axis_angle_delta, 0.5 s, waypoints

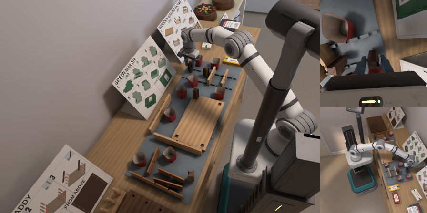R 501 540 71, 0 0 -100, 36 93 0, 41. Base. Camera -515 263 1033, 54 30 -79, 30 -94 -15

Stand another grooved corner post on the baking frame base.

position: 0.0 0.0 -0.1; gripper: 1.6
base: 0.0 0.0 0.0
